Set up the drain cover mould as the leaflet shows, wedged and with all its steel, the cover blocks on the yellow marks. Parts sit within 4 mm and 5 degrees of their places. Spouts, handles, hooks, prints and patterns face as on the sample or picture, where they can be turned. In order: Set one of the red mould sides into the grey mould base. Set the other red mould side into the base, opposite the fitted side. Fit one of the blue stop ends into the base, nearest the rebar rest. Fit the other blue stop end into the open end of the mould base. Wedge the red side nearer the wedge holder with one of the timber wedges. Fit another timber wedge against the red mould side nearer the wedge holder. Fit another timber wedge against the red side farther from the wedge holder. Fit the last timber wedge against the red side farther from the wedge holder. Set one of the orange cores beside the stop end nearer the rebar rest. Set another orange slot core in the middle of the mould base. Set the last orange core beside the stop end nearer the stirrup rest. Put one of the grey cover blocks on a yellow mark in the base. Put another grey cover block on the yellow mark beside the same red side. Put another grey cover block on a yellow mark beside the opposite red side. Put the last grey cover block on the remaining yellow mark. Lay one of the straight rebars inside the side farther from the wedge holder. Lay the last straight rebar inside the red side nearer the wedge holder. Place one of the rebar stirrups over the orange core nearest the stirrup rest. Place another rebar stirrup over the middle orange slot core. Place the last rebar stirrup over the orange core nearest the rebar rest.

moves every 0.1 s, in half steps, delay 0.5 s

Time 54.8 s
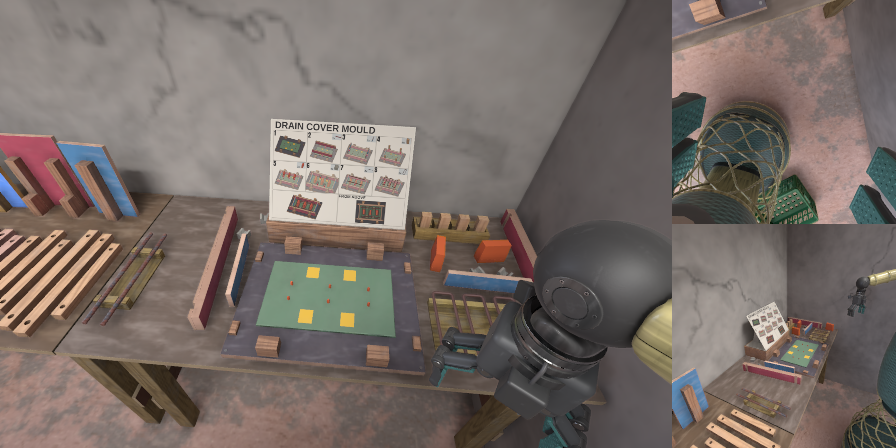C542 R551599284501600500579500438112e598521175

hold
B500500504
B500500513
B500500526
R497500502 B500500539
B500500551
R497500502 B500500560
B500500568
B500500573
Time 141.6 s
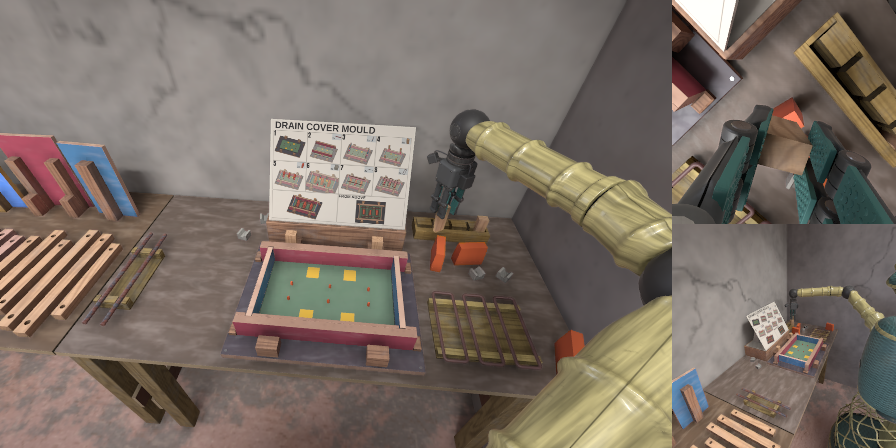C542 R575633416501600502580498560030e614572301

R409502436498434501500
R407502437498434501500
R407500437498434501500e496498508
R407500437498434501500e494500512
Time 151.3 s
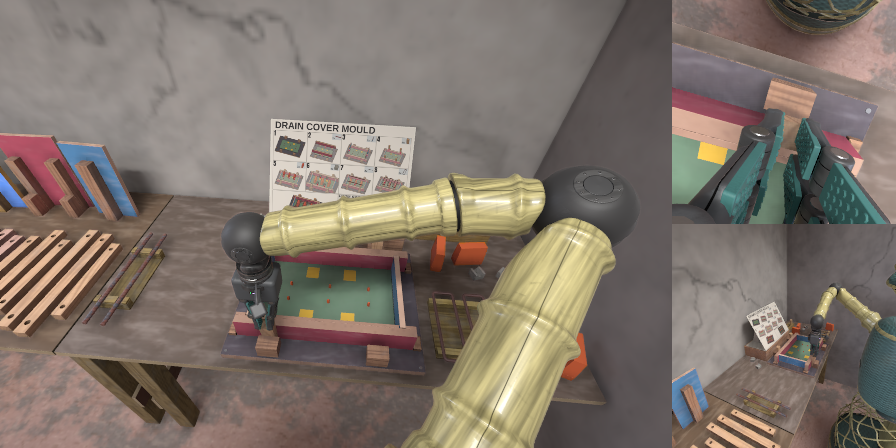C542 R469648344500600500400500509013e585562330

R562476539500514500500e556512455
R580482550500526500500e566522448
R592488556500538500500e567524442
R593494557500548500500e562522443
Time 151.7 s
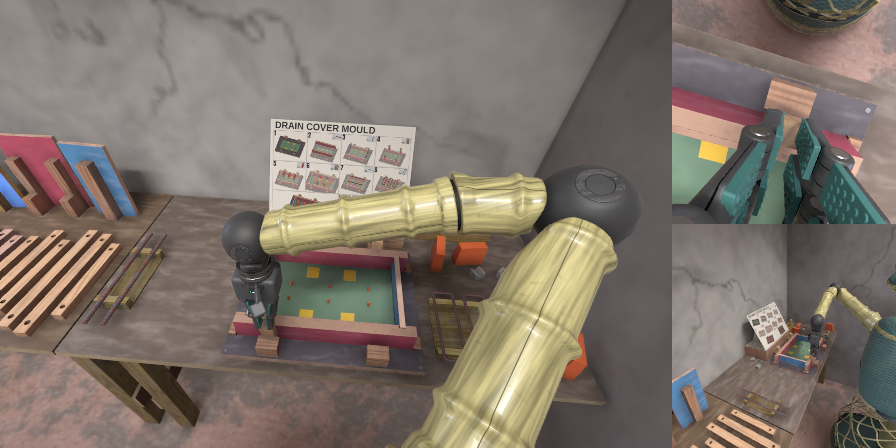C542 R470646344500600500400500509031e587561328

R595496559502556499500e556524445
R595498559502562499500
R596500558502564499500
R595500559502566499500
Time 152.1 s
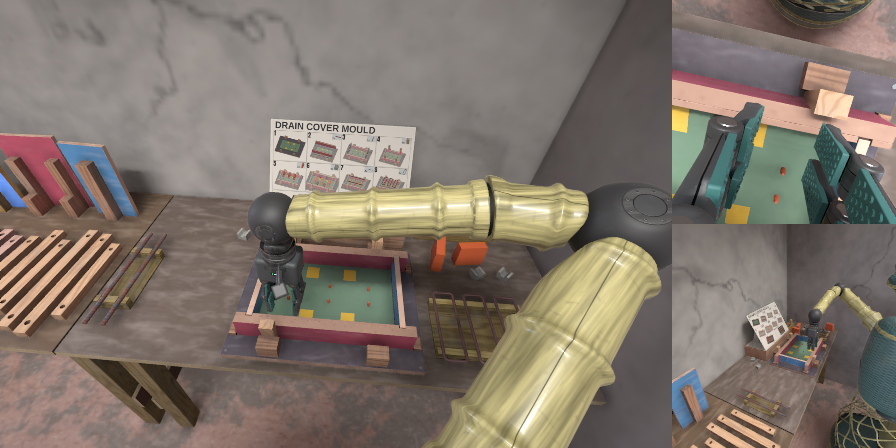C542 R484642353499600500403499523043e600565317

R593500560499566498500e531520464
R595498559499566498500e526518468
R596500560500566497500e524514469
R596498560502566499500e519512473
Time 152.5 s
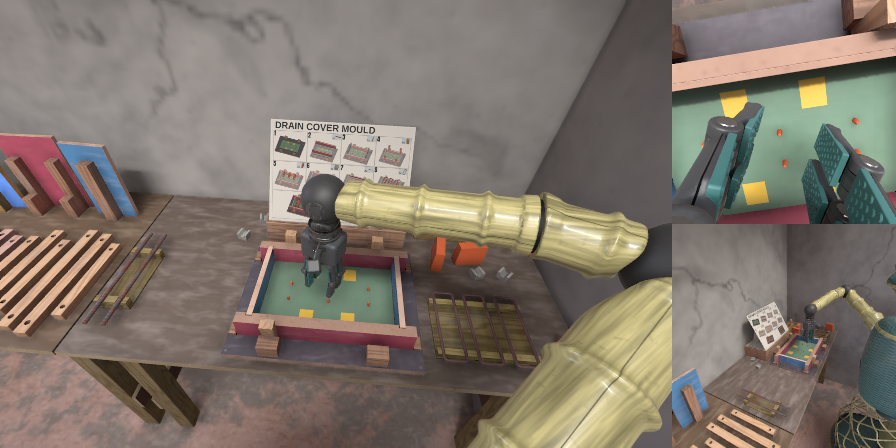C542 R507641367499600501424498566043e611570305

R593498560502566499500e516514481
R595500559500566497500e510512487
R596500560500566497500e509508488
R593498560502564499500e504504495
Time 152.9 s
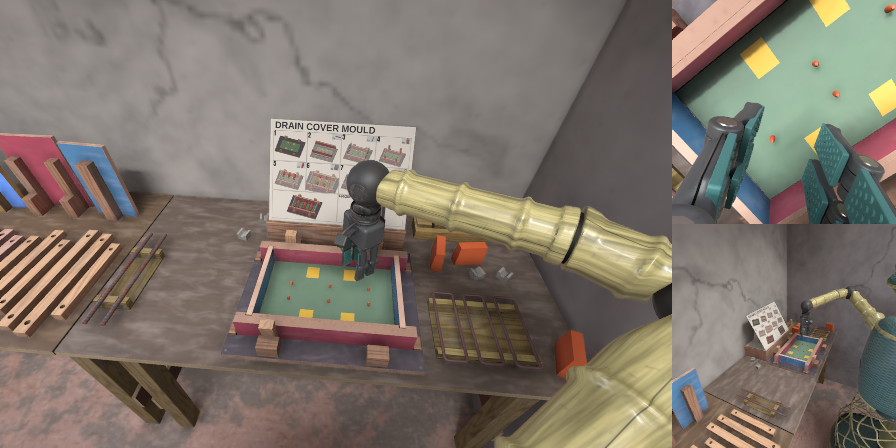C542 R528641379499600500464499593043e617574297

R595498559502566499500e502502499
R596498560500566497500e498502504
R593498560500566497500e494500509
R594498562502566499500e492498513
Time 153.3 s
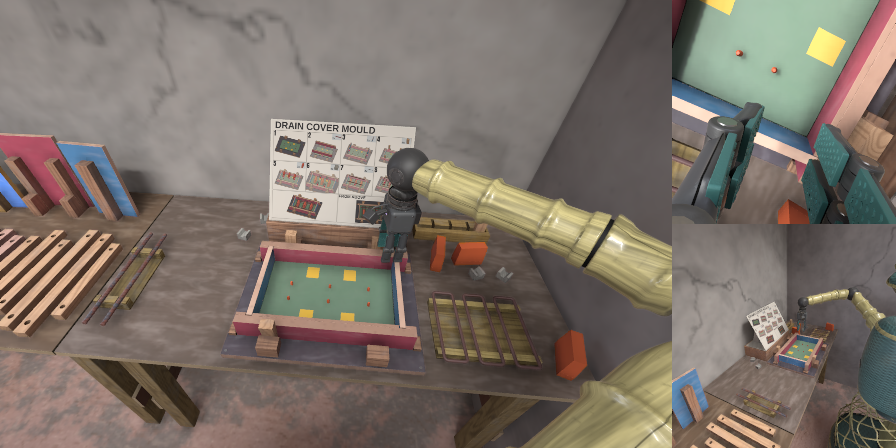C542 R549640392499600501512499599043e620577294

R593498560502566499500e490496517
R596498560500566497500e487498525
R594500562500566497500
R594498562502566499500
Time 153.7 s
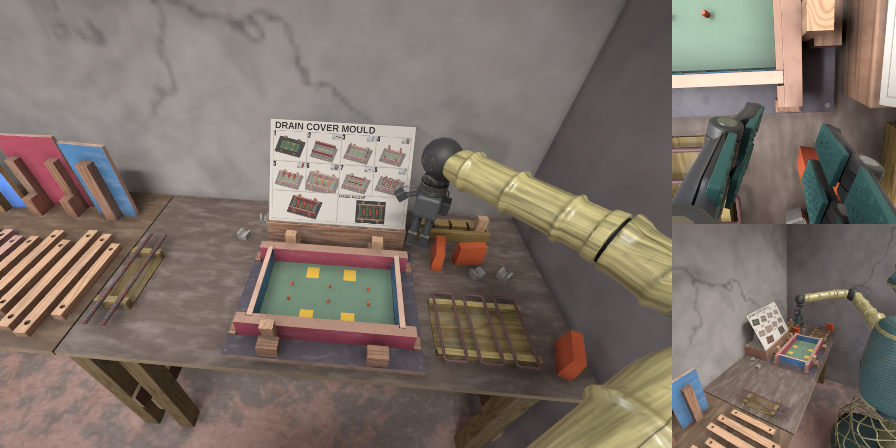C542 R570640404499600501557500582043e620577294

R593498560502564499500
R593500560500558497500e474506545
R590502560500550497500
R589508558500540497500
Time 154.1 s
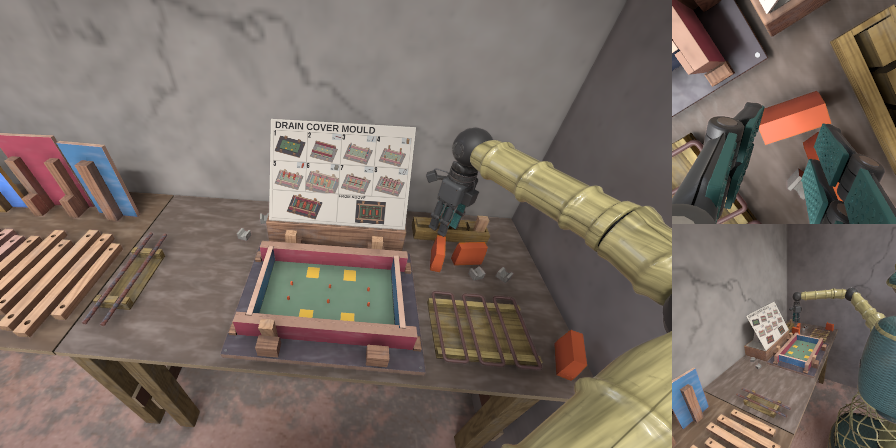C542 R590640417499600501589500547043e617577299

R578512554503528498500
R560516543503516498500
R543520530
R524520519500502497500
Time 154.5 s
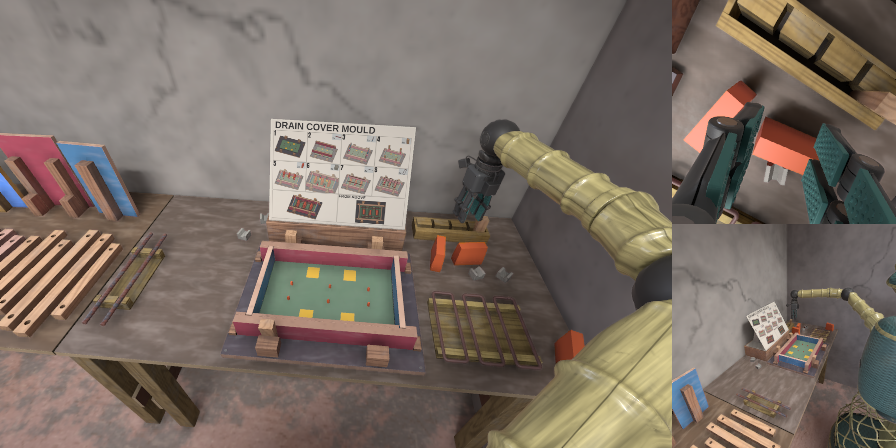C542 R611640429499600500600501505043e611578309

R508518511
R499508506
hold
R497498500502500499500
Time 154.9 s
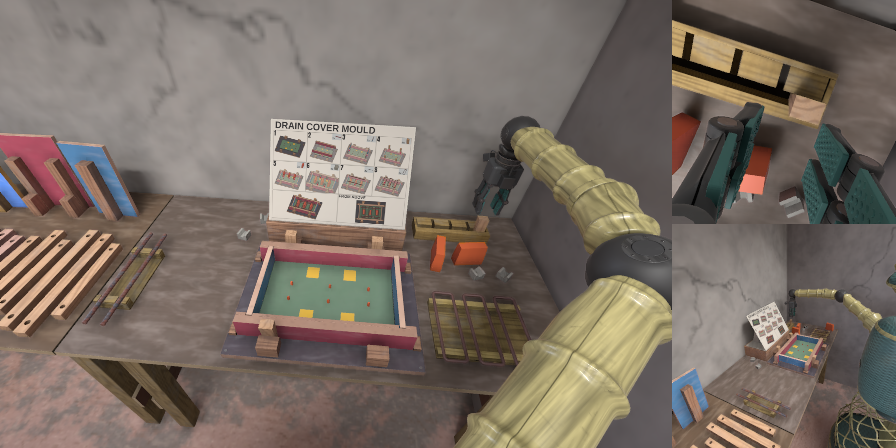C542 R625644438499600501600501491043e605581319

hold
R499498498
hold
hold
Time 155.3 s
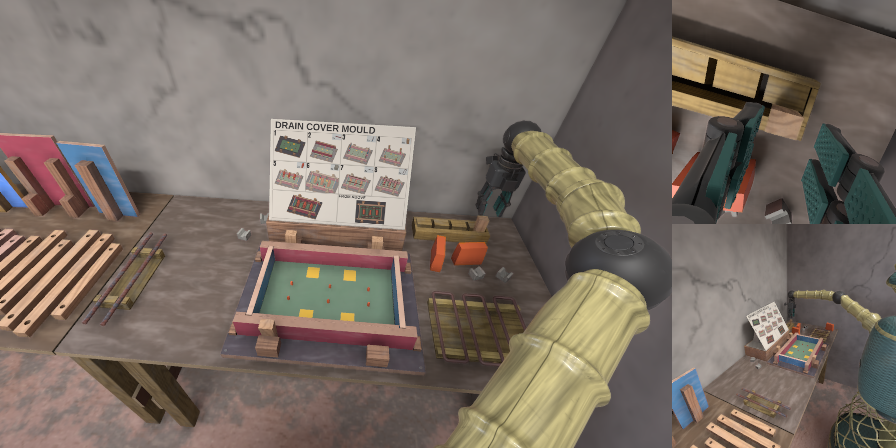C542 R627647439500600501600500491043e604582321

hold
R497496500
hold
hold
hold
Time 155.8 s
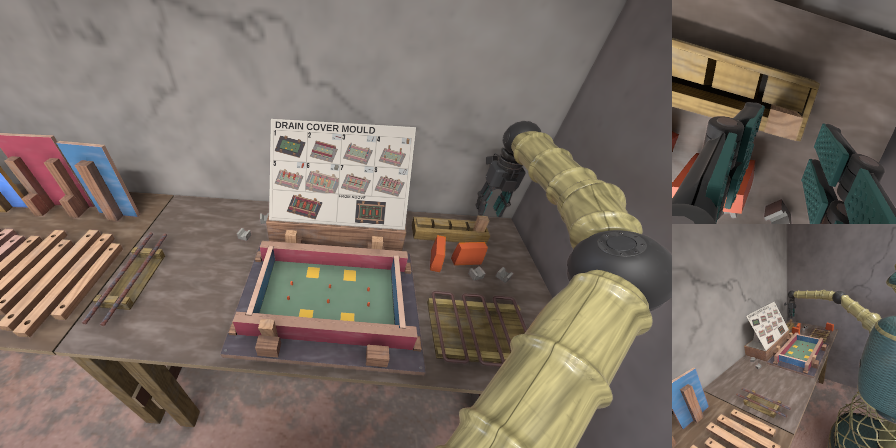C542 R627647439500600501600500491043e604582320

R497508500
R497516502e502514503
R497522502
R498526501
R498536501
R497546500
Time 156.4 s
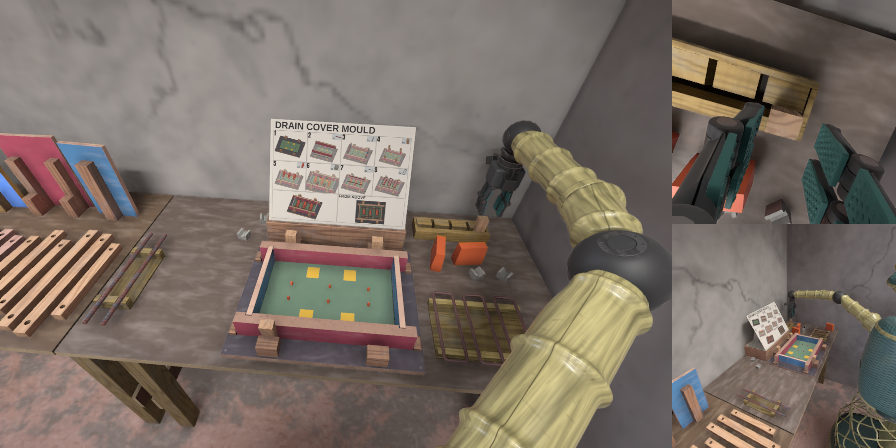C542 R626647439500600501600500491043e604582320

R497540500
R500520500
R500504500
R497498500
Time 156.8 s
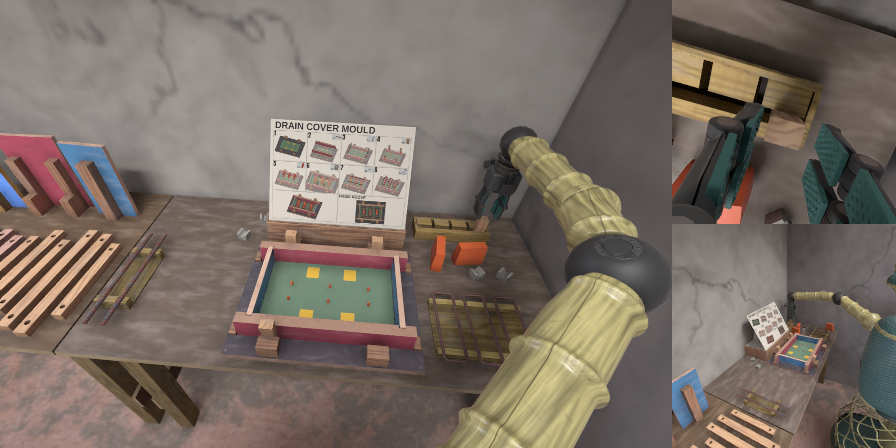C542 R626653440500600502600500491043e604585321

hold
R499498498500500500476
R499498498
hold
